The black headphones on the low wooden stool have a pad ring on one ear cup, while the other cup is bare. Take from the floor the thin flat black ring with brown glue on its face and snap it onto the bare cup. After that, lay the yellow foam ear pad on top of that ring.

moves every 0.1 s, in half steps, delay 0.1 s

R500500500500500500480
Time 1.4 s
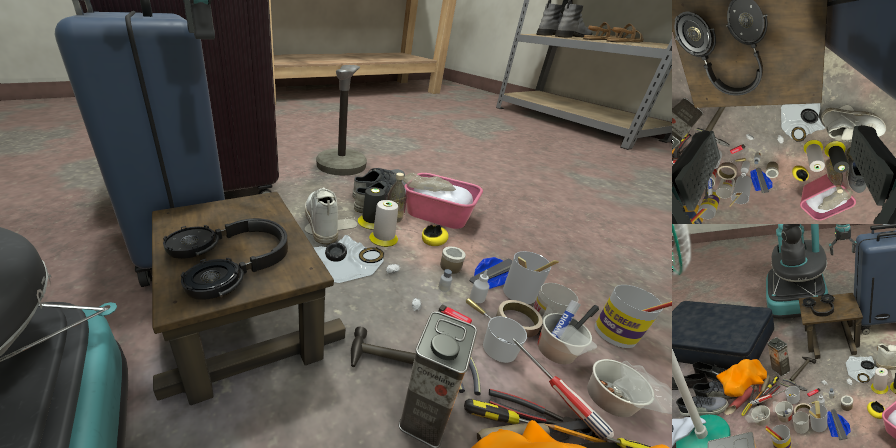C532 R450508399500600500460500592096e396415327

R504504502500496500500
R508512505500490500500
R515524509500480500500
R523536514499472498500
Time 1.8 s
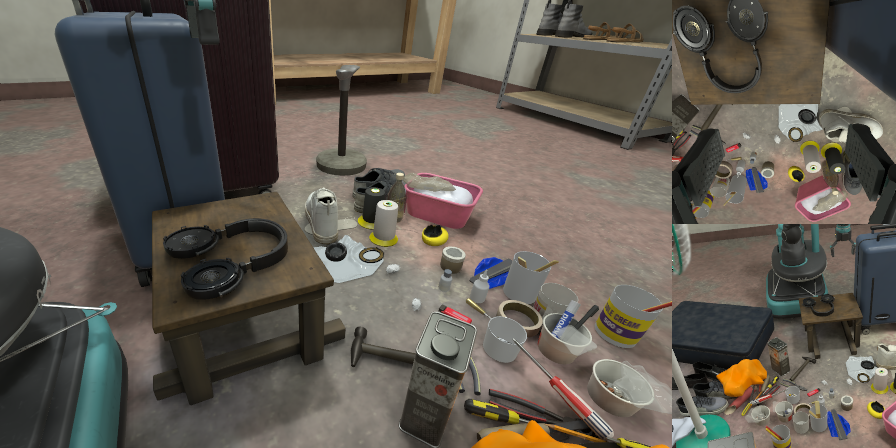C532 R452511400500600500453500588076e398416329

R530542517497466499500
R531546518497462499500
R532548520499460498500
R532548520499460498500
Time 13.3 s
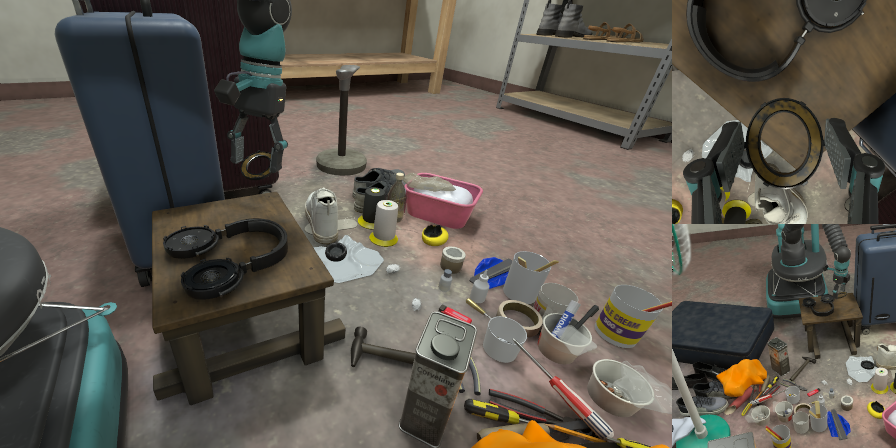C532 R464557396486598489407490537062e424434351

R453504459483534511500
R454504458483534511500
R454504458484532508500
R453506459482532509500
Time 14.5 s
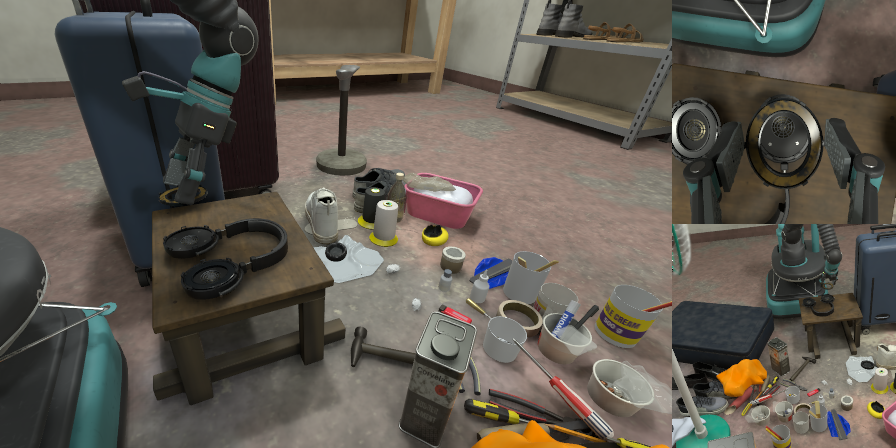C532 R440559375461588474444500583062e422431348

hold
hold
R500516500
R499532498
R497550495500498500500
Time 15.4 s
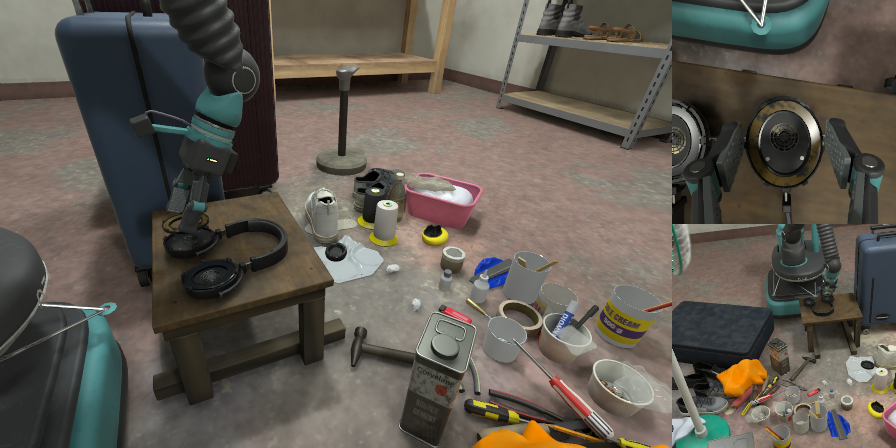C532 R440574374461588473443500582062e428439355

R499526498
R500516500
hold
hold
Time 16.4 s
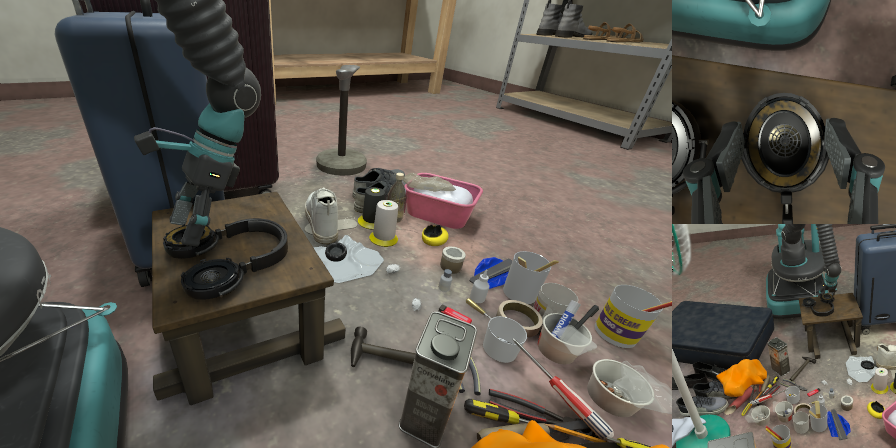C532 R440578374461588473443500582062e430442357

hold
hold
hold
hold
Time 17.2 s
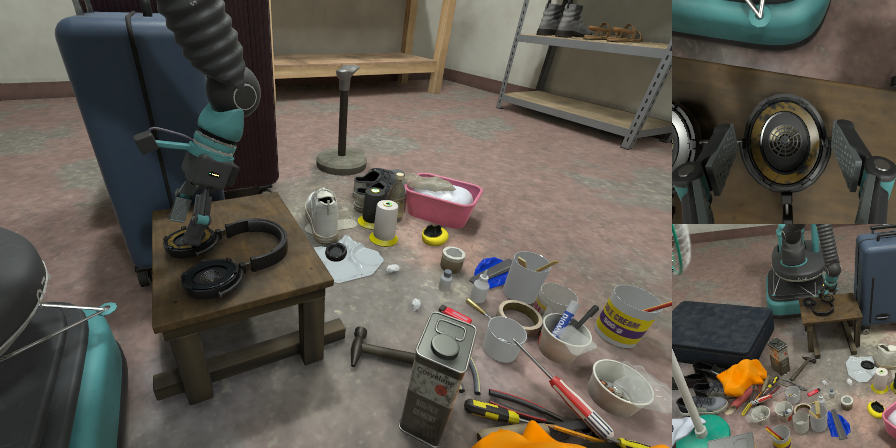C532 R440576374461588473443500582073e429441356

hold
hold
R500500500500500500463
hold
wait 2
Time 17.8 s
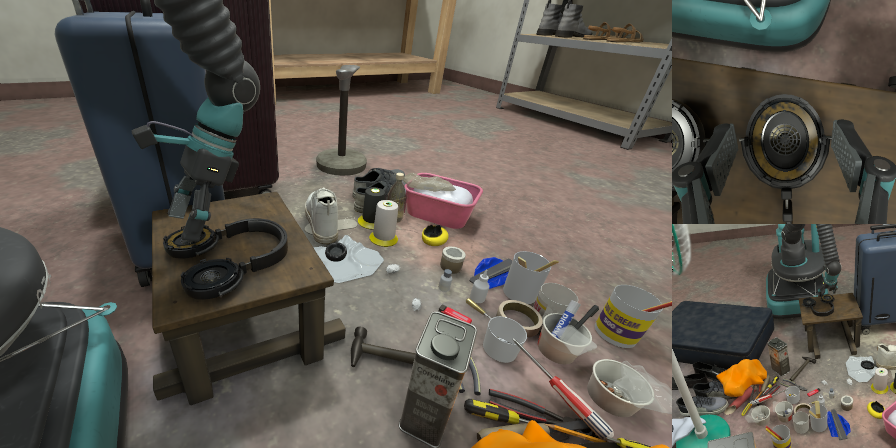C532 R440575374462588473443500582070e429440355

hold
hold
hold
hold
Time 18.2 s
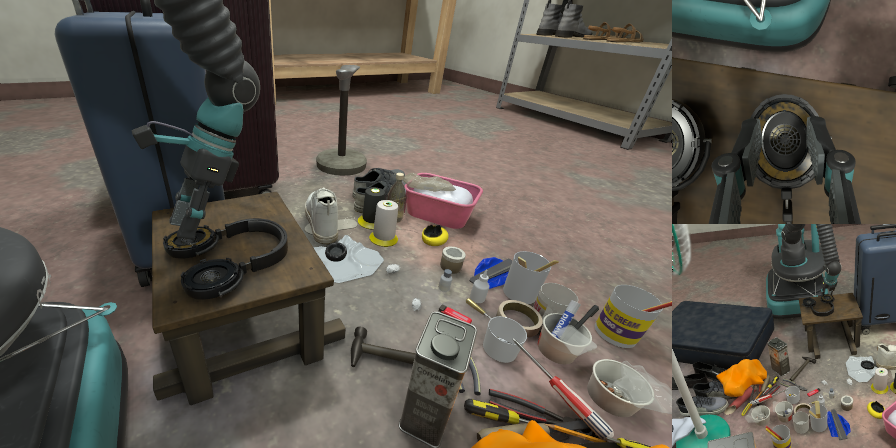C532 R440575374462588473443500582036e429440355

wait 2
R500502500
R500506500
R500508500
R500508500
R500508500
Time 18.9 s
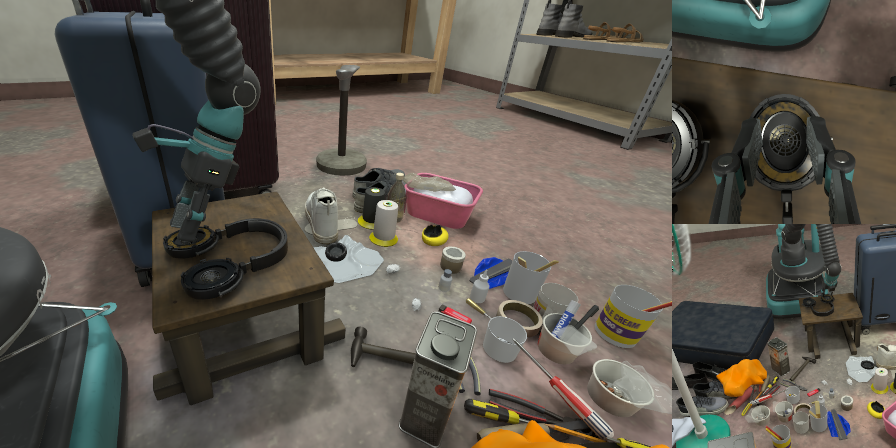C532 R440577374461588473443500582036e430441356

R500508500
R500508500
R500508500
R500508500
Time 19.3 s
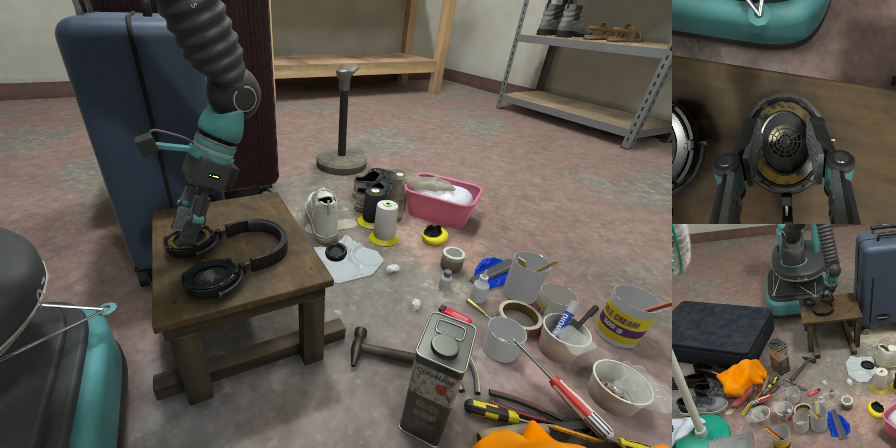C532 R440578374461588473443500582035e430442357

R500500500
hold
R500500500
hold
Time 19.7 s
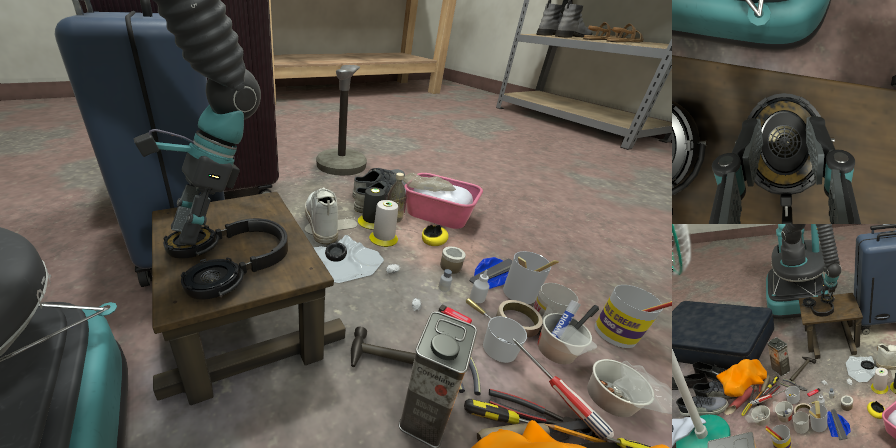C532 R440578374461588473443500582035e430442357

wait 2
R500482500
R500462500502498499515
R502444499506490498500
R502436499512484497500
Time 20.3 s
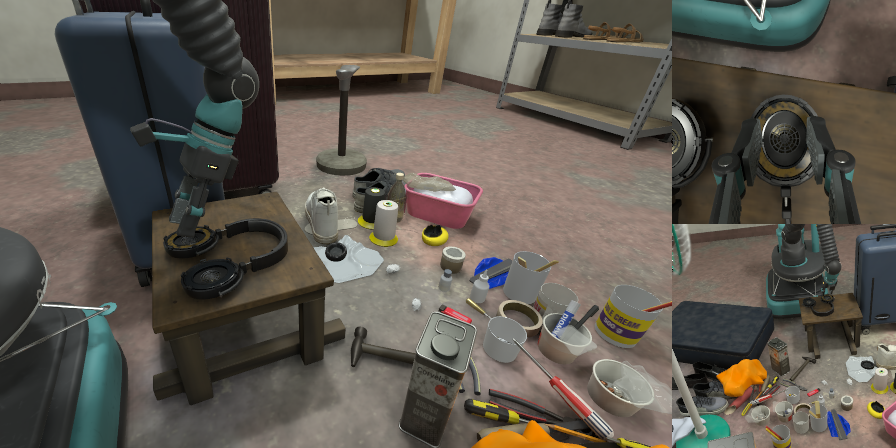C532 R440571374463589474441499580036e427437353

R504434502518478495500
R510440505522472493500
R536454512522470493500
R561468521522472493500
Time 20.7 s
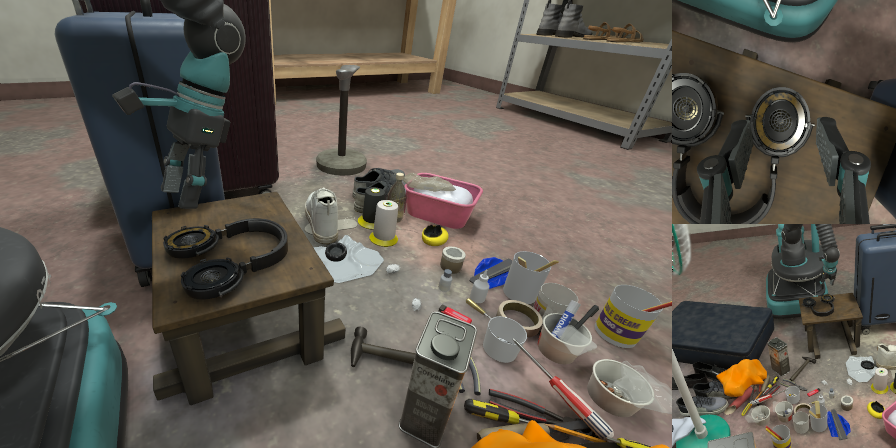C532 R443559376471594481426491567050e419428344

R563484521520470494500
R554494518518468495500
R552502519517466494500
R557504518516466492500
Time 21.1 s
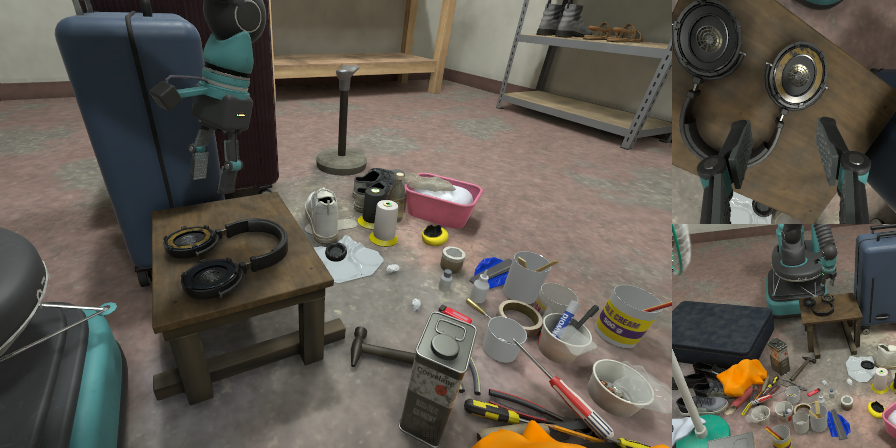C532 R456557380478597489413486546050e421428342

R563506521515464493500
R569508522515464493500
R573512525513466491500
R577514524512466490500
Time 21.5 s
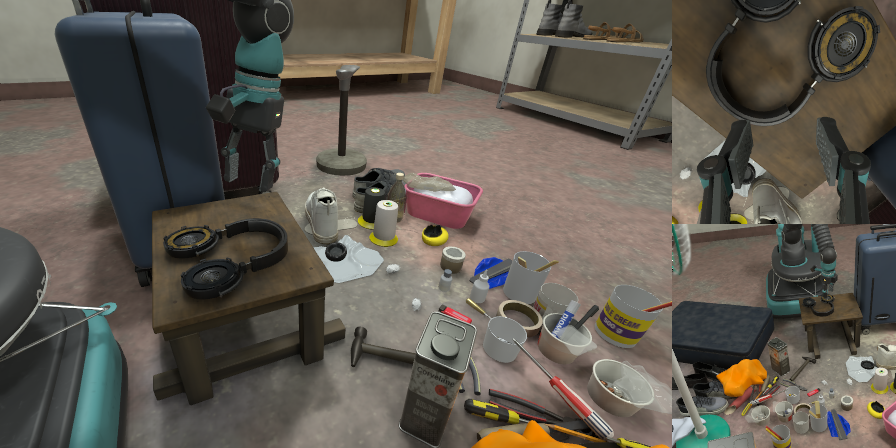C532 R470558385485599495403487521050e427432344

R577518524512464490500
R575518521511464491500
R573522518511464491500
R570526512508464490500
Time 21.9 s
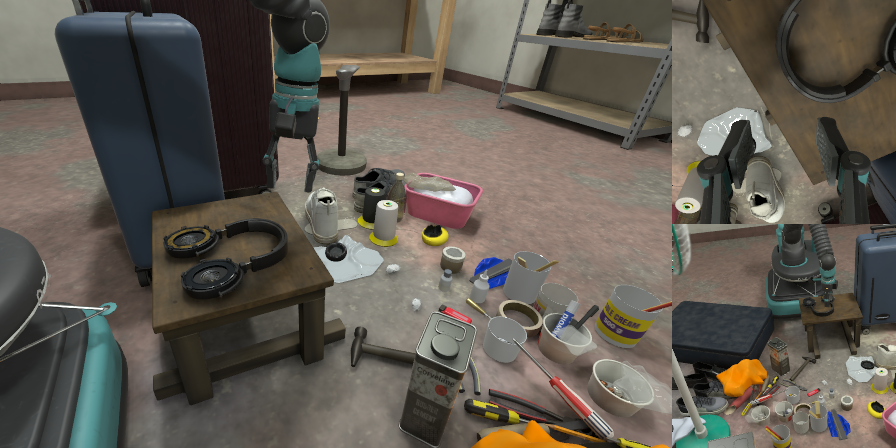C532 R486562389492600500401492493050e435439346

R566532507506464491500
R563536502506462491500
R558542498505462492500
R553544494503462493500
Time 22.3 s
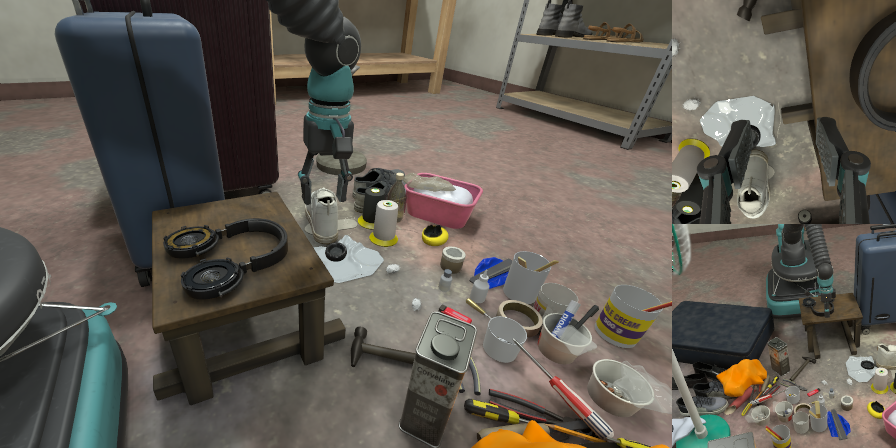C532 R500570390497600502406498466050e443447348

R552550488501462494500
R549554483501462494500
R543560478500462496500
R539564472500462496500
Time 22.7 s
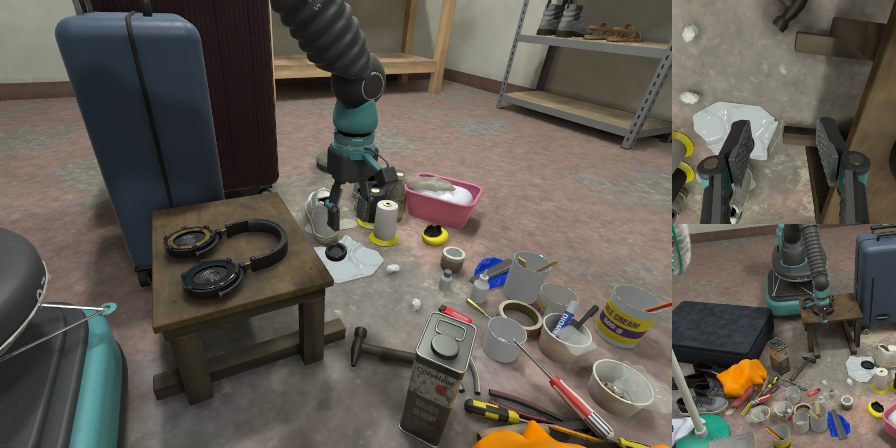C532 R510582387500600502419501441050e452456348

R533572467499462498500
R530574462499462498500
R528578458499462498500
R530578457497462499500
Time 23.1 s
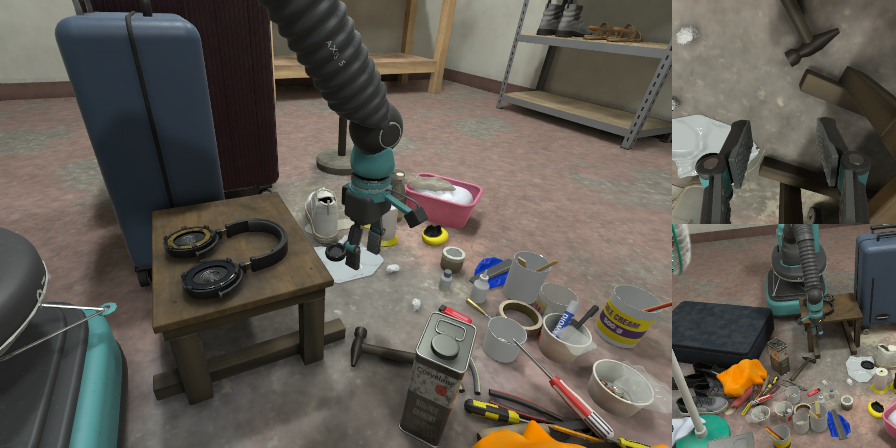C532 R517597379500600501439501421050e460467347

R527580457497462499500
R528576458499464498500
R526570462499466498500
R521562465499470498500
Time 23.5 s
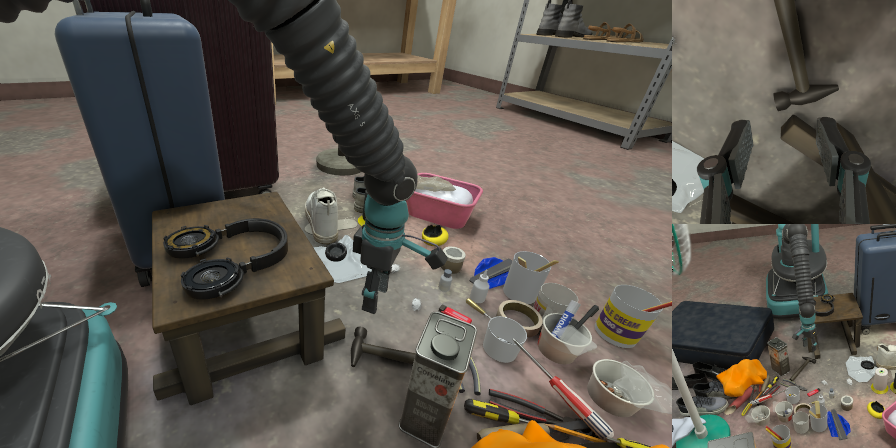C532 R523614370500600500463500407050e468481344

R515548476501476497500
R511532484502484499500
R506514491500492500500
hold
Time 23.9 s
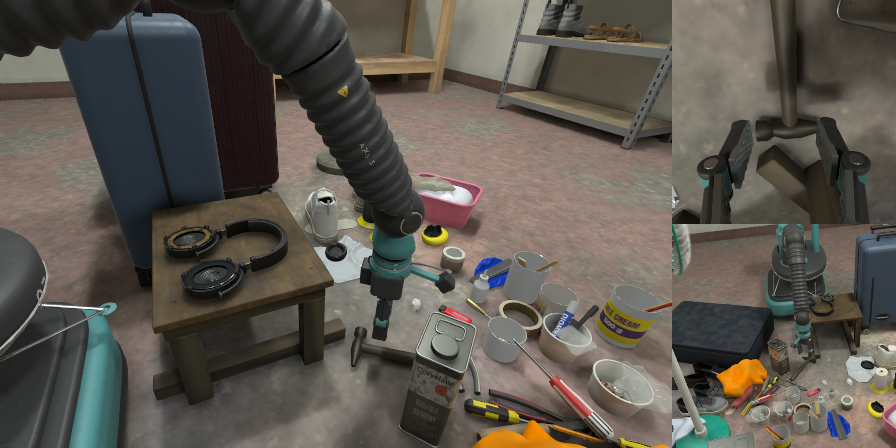C532 R525621366500600500475500403050e471487342

hold
hold
R500514500
R499530498
R498548497500498500500
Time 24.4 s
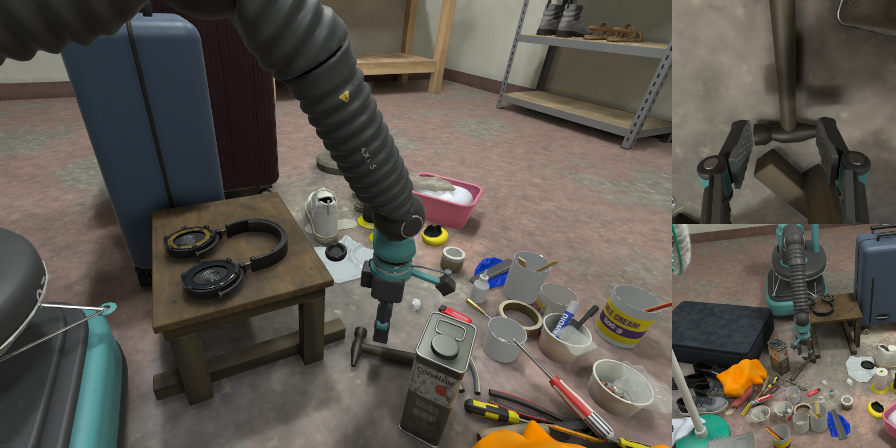C532 R525624366500600500475500403050e471489343

R501554497
R501554497500498500500
R502544499
R499534498
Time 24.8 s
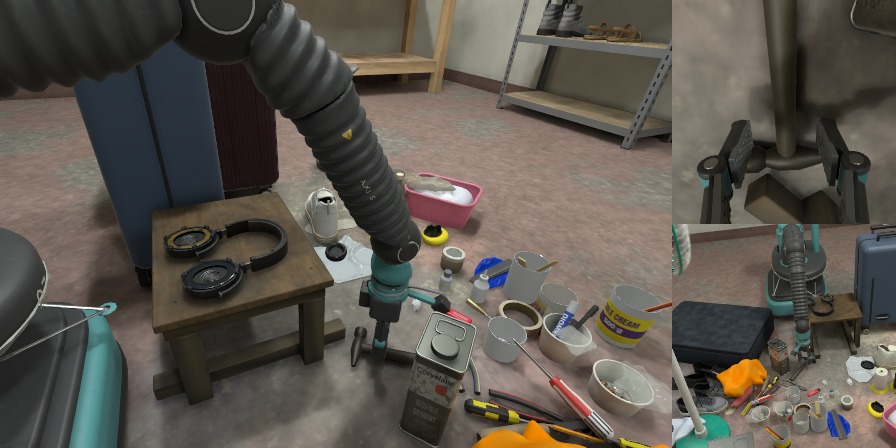C532 R525635365500600500477500403050e473499343

R499526498
R500514500
R500506500
hold
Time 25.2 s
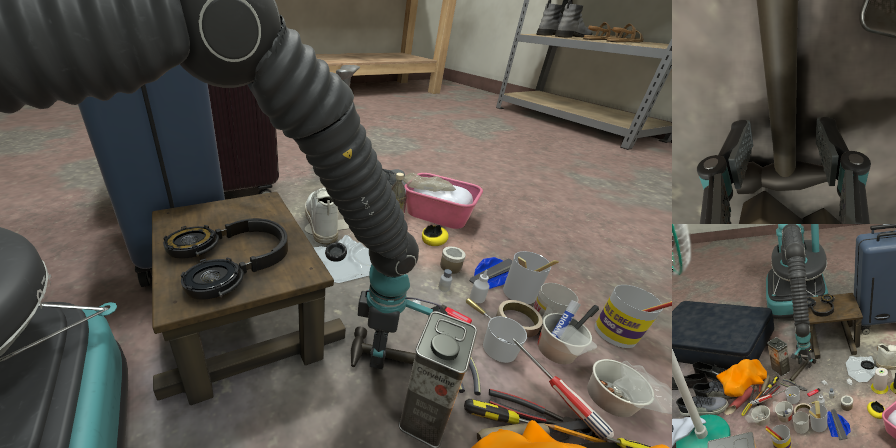C532 R525639365500600500477500403050e474502343

R500500500500500500460
R500500500500500500460
R500500500500500500460
R500498500500500500460
R500498500500500500469
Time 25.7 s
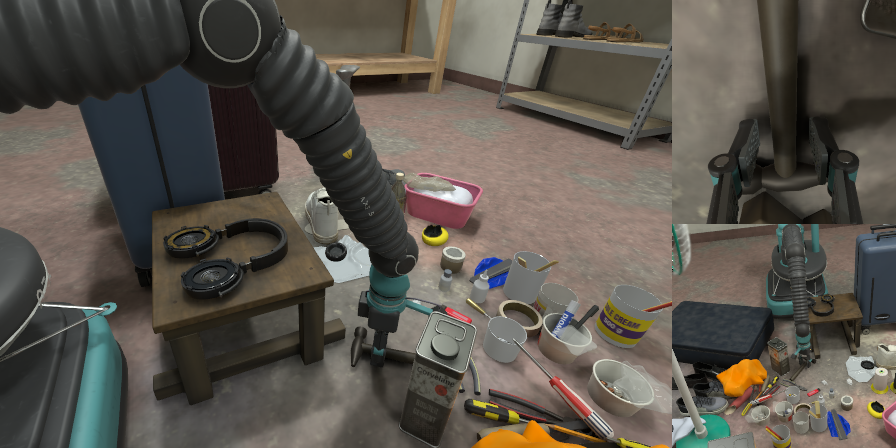C532 R525639365500600500477500403021e474502343

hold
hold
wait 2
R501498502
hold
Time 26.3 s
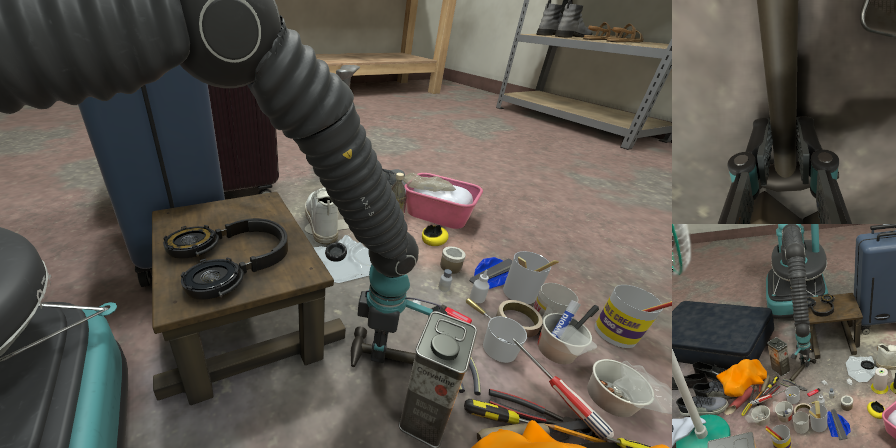C532 R525639365500600500477500403019e474502343

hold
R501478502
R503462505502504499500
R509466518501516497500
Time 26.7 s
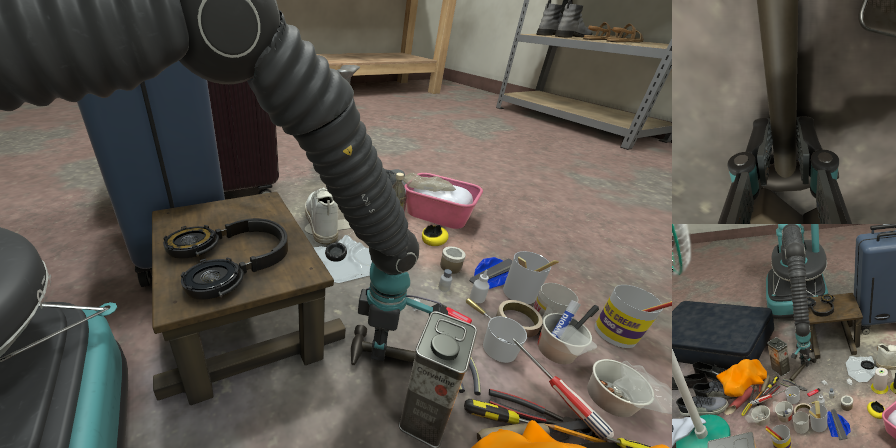C532 R526635366500600500476500403020e473499343

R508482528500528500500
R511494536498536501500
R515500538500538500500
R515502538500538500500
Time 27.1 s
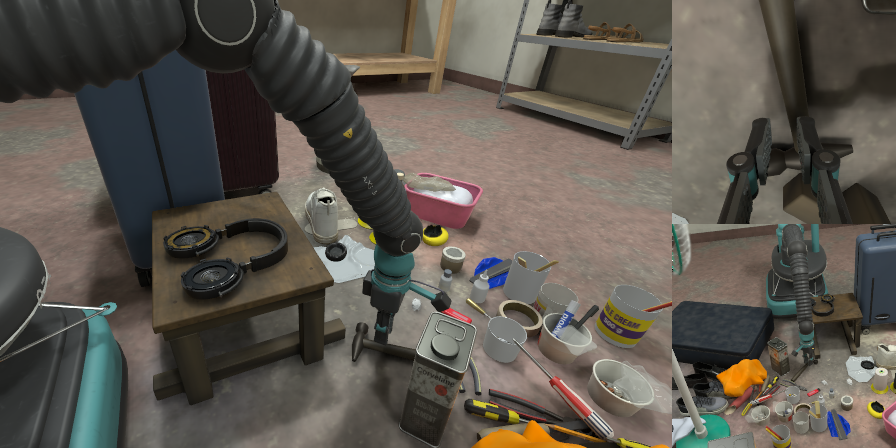C532 R528633373500600500453500412020e472500347

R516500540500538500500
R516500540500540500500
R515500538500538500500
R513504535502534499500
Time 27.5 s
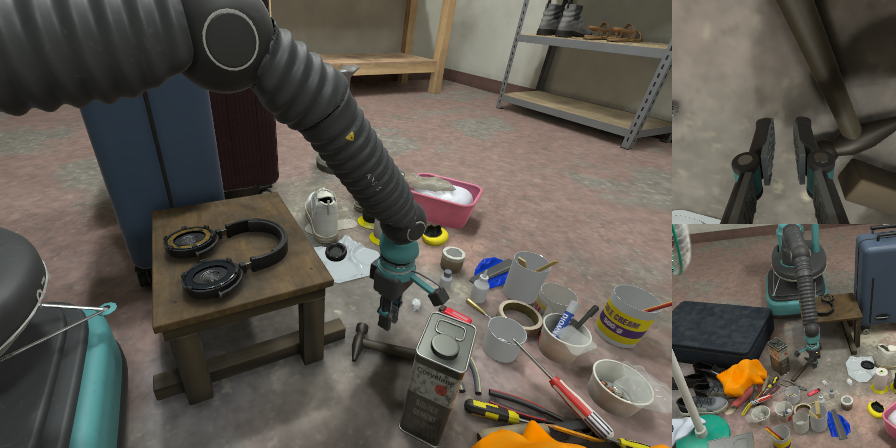C532 R531633381500600499430500429000e471506350

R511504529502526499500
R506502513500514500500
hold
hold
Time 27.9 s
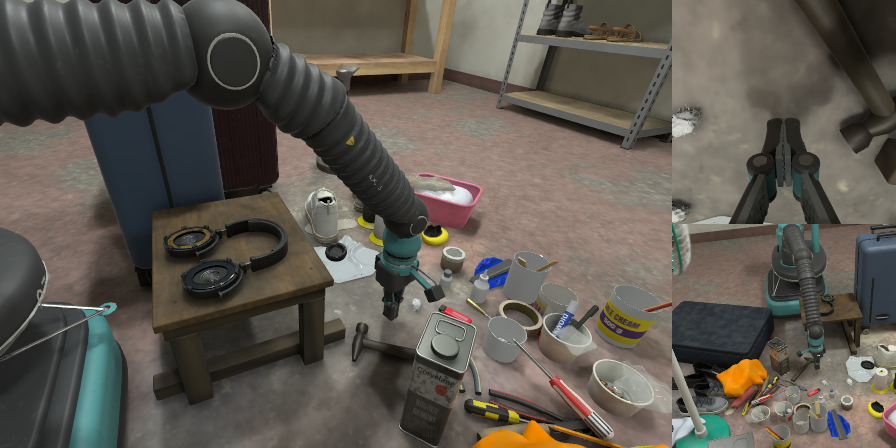C532 R533633385500600500422500438000e470509352

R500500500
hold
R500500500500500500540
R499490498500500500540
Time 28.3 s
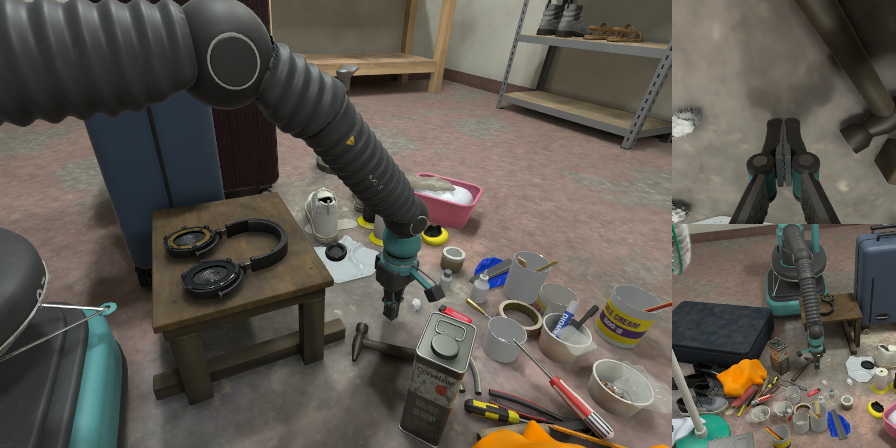C532 R533633385500600500422500438000e471509352

R498474497500498500540
R496470490500488500540
R493484481500478500540
R490494473500472500540
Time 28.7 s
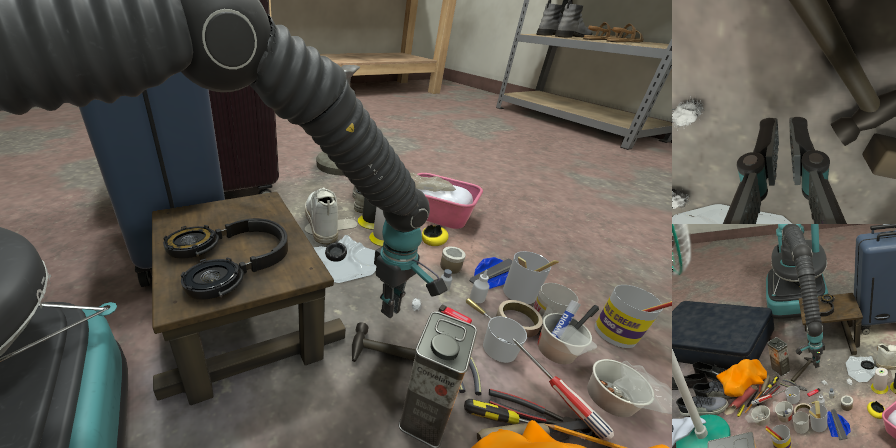C532 R532629383500600500427500431027e470503351

R488498470500468500523
R485498469500464500500
R485500469500464500500
R487500468500464500500
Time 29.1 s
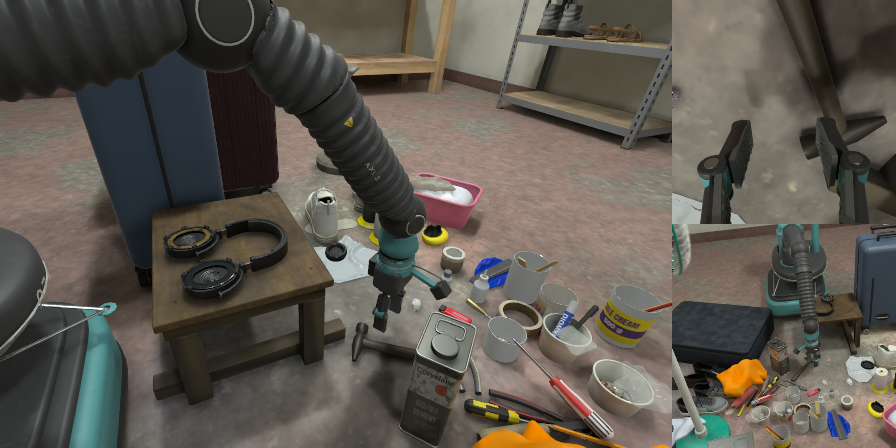C532 R529629376501600500447500415050e471498348

R487498468499464503500
R488498470499466503500
R488500474500470500500
R492500479500478500500
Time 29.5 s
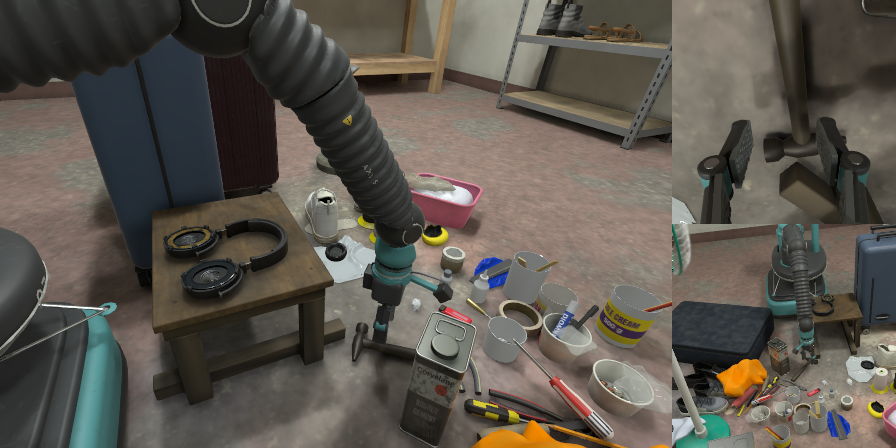C532 R527629370500600500469500405050e472495345

R495498484500484500500
R496500490
R498500497500496500500
hold
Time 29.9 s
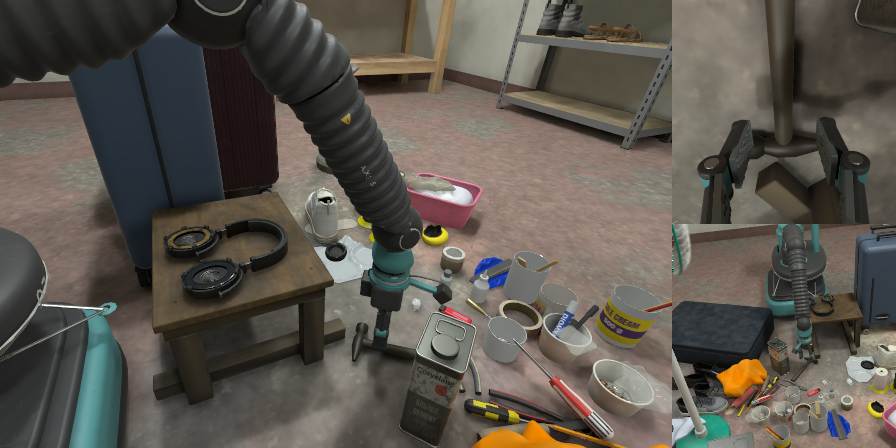C532 R526628368500600500477500403050e472494344

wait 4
R498502501
hold
hold
hold
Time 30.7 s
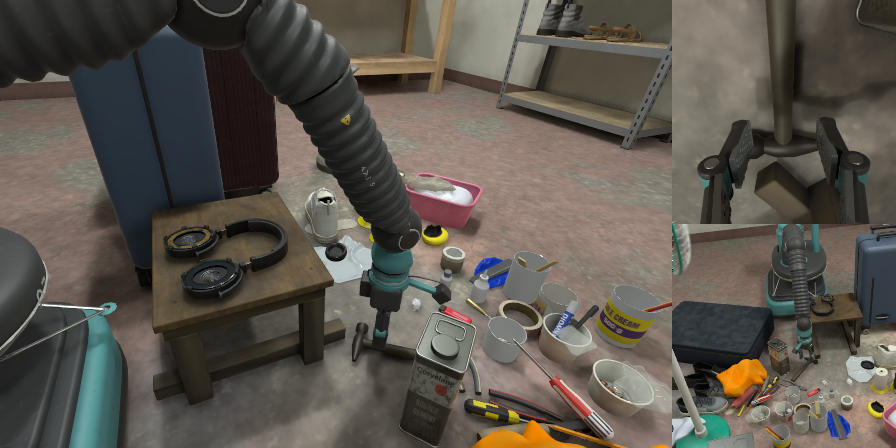C532 R525629368500600500477500403050e472494344

R500512500500502500500
R500528500500504500500
R500538500
R501538502500502500500
R500536500
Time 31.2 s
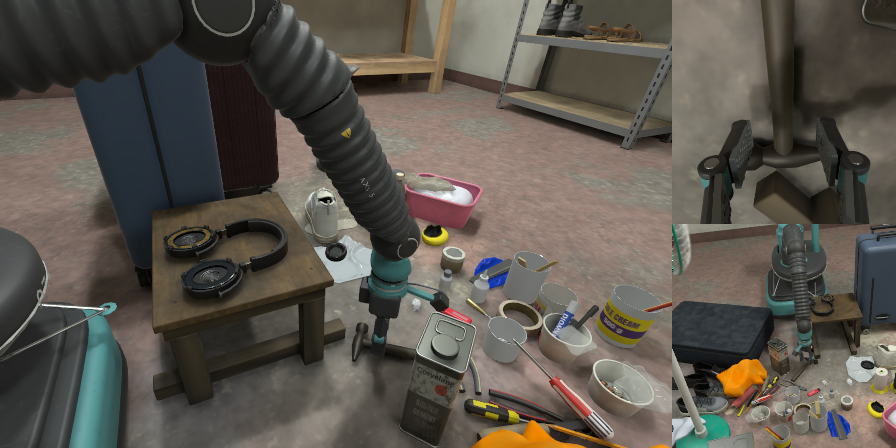C532 R526635368500600500475500403050e473500344

R501526502
R500514500
hold
hold
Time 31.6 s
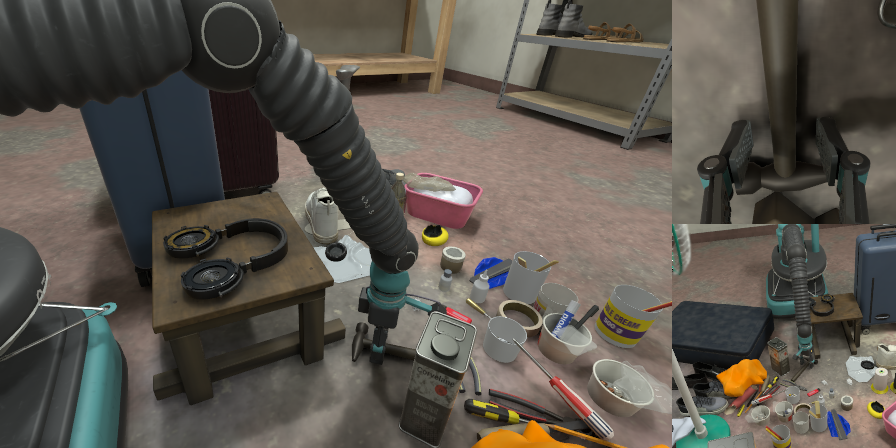C532 R526639368500600500475500403050e473503345

R500500500500500500460
R500500500500500500460
R500500500500500500460
hold
R500500500500500500460
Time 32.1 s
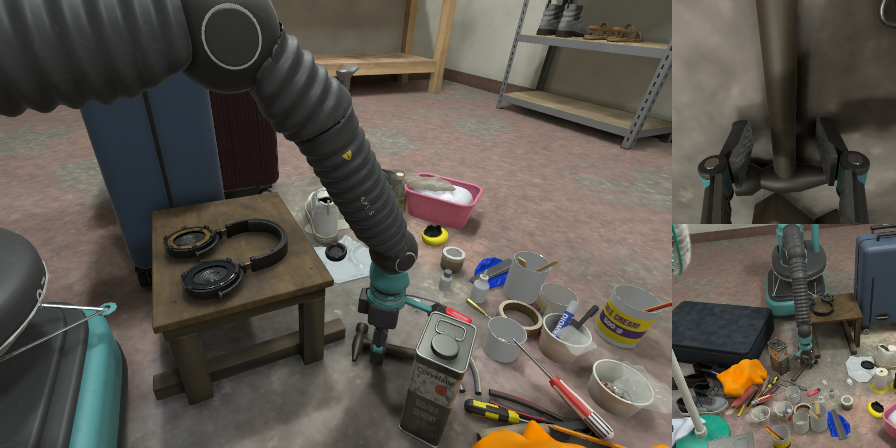C532 R526639368500600500475500403039e473504345

R500500500500500500469
hold
hold
hold
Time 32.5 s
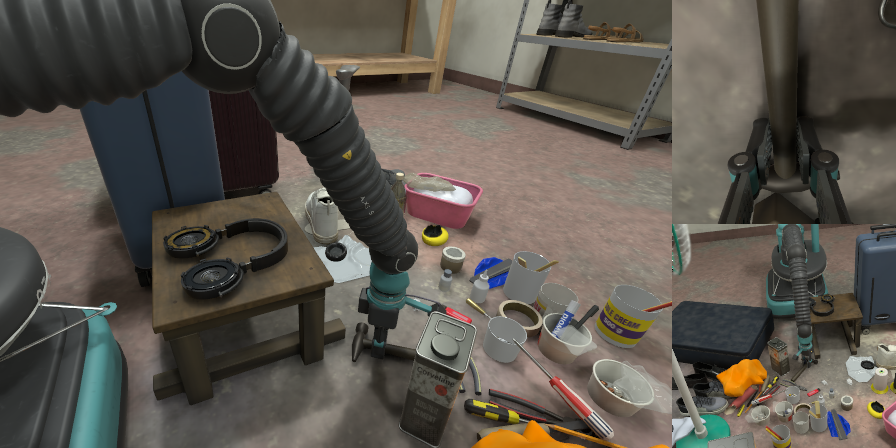C532 R526639368500600500475500403019e473504345

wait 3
R495484503
R490470506500504500500
R497468514501514497500
R506480520500522500500
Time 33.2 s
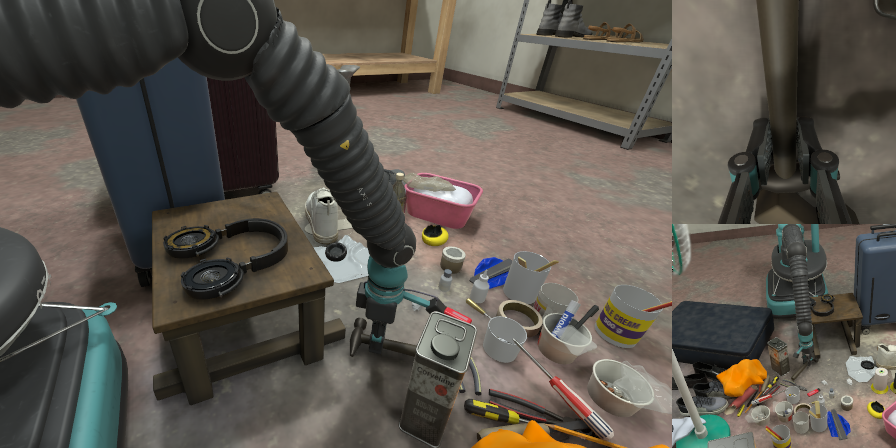C532 R524635369500600500471500404019e472499346

R513490527500530500500
R517494534500536500500
R517498534500538500500
R519498533501538497500
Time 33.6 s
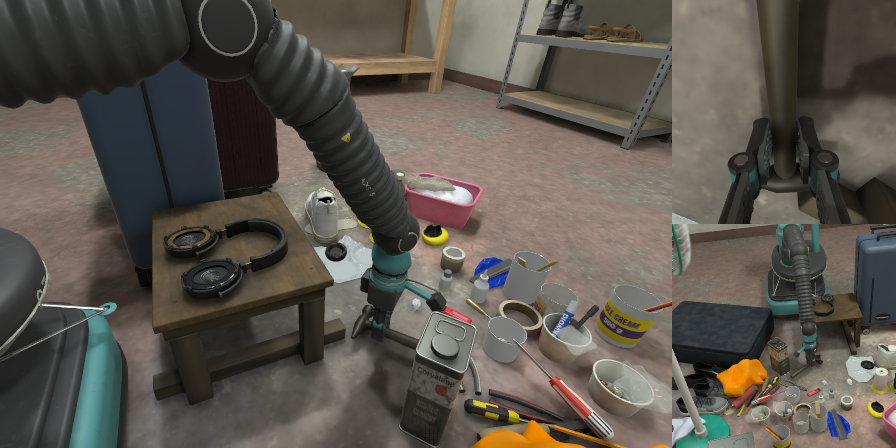C532 R527634376499600500448499415019e472503348

R520498535501538497500
R517498534500536500500
R516500532500534500500
R516500528501532497500
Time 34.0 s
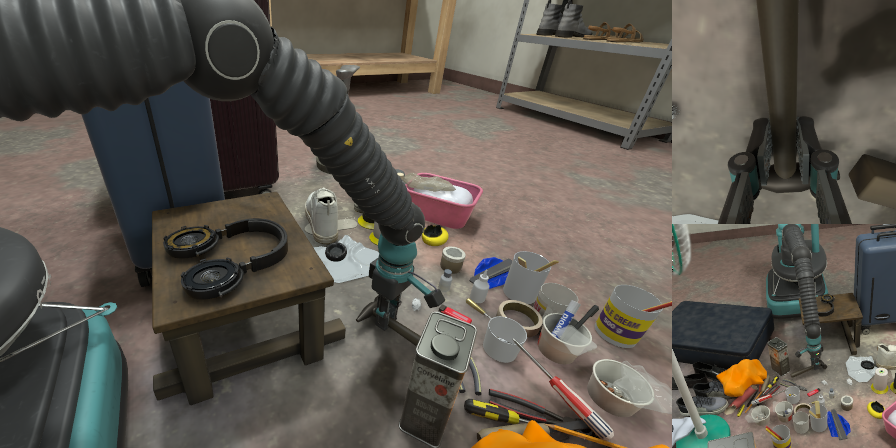C532 R531634383500600500427500432019e471508351

R511506521499524498500
R510510515500516500500
R505520508500510500500
R503520505
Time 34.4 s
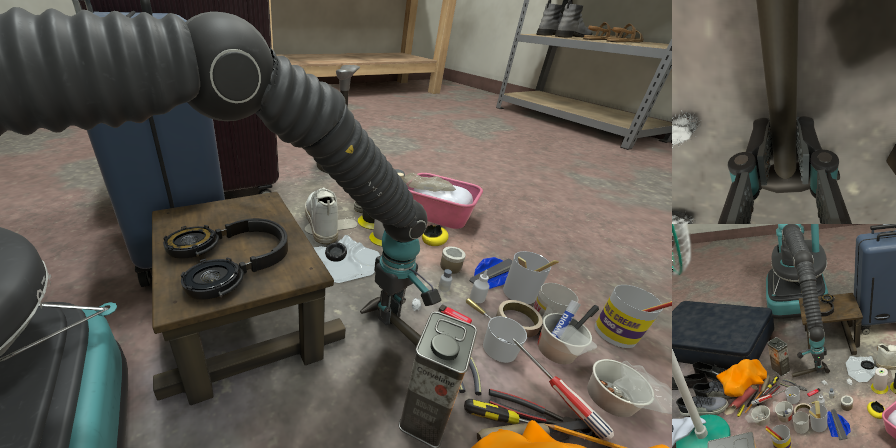C532 R533637386500600500418500443019e470514352

R501514502
hold
R500498500500502500500
hold
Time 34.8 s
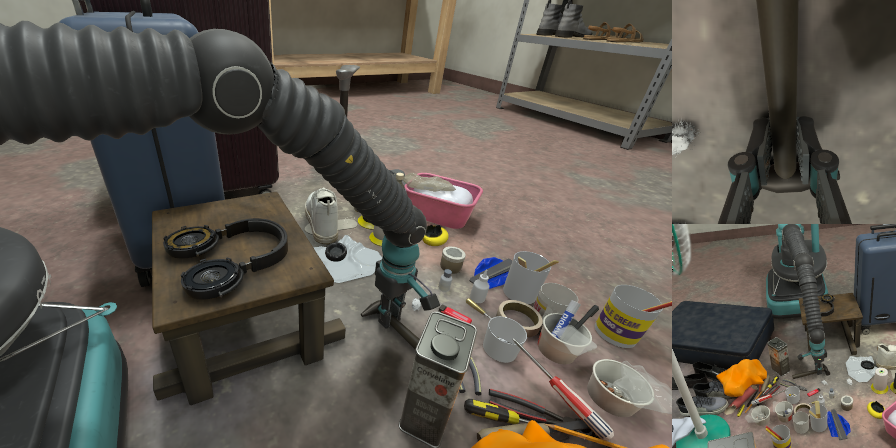C532 R533639387500600500418500443019e470516352

hold
R500500500500500500523
hold
hold
hold
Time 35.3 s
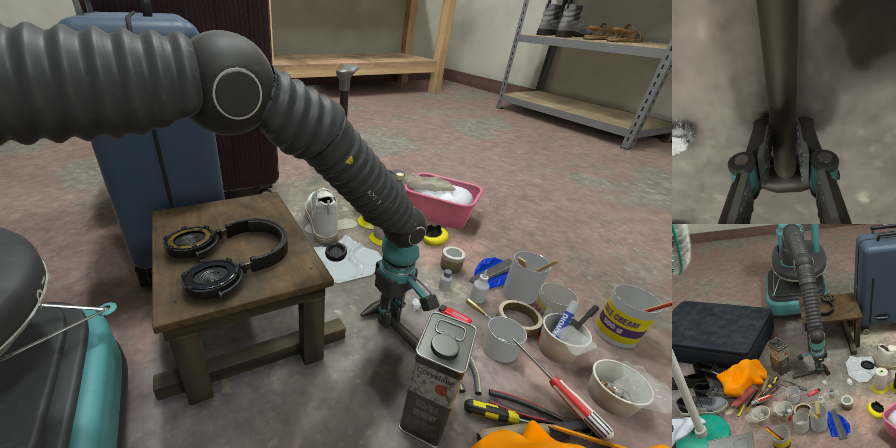C532 R533639387500600500417500444025e470517352

hold
hold
R500498500
R500492500496500498500
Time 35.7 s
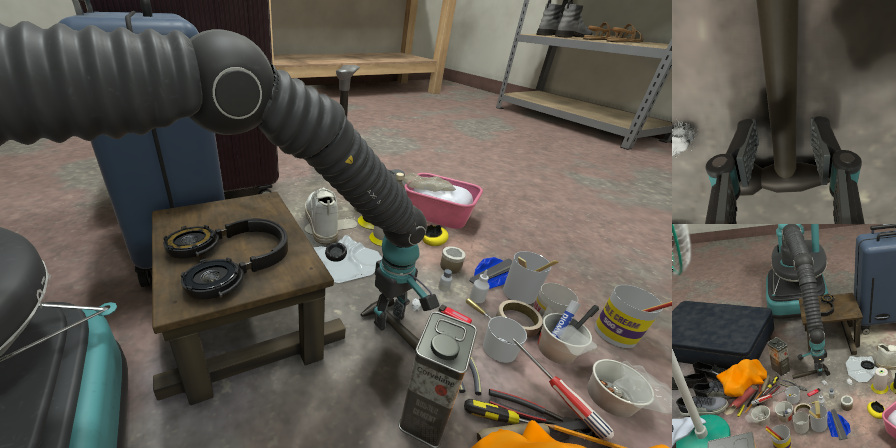C532 R533639387500600500417500444042e470516352

R500488500491500494500
R500488500484500489500
R498492501476500485500
R498494501471500481500
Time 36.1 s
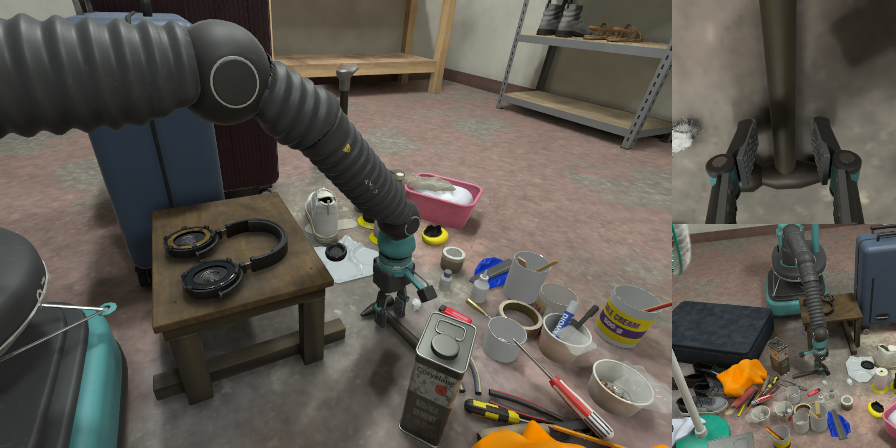C532 R533637387507599489417500444042e468514356

R498494501470500479500
R500494500470500479500
R498498501467500478500
R499500503467500478500
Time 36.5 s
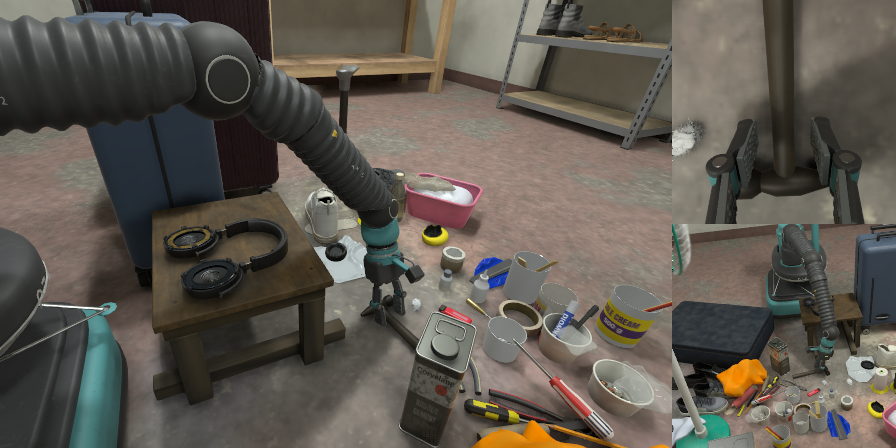C532 R533636387522592468417500444042e463517364

R498502501467500478500
R500502500470500479500
R498504501475500483500
R500508500482500487500
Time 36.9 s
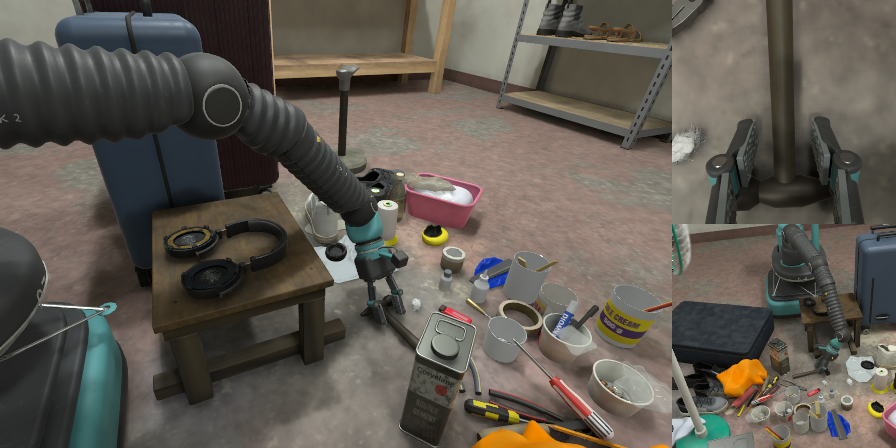C532 R533637387534580450417500444042e458526370

R498510501488498493500
R500508500495500496500
hold
hold
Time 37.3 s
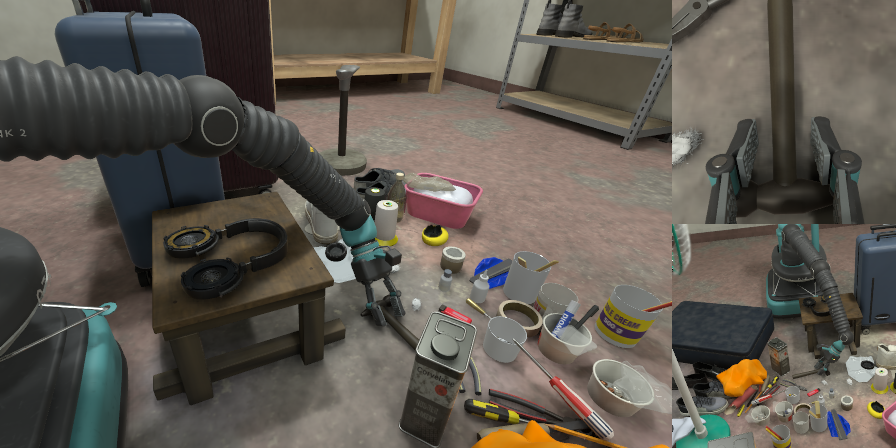C532 R533638387537576446417500444042e456531370

R500500500500500500460
R500500500500500500460
R498500501500500500460
hold
R500498500500498500468
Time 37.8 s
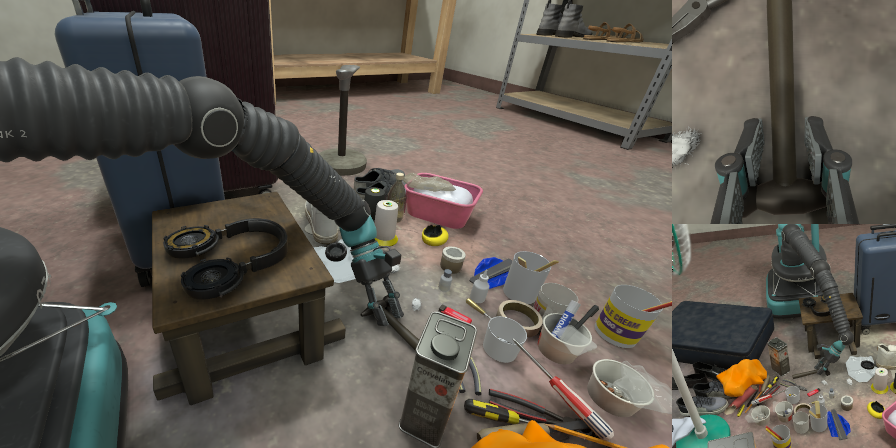C532 R533638387537576446417500444019e456531371

hold
R500498500500500500500
hold
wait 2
R500480500
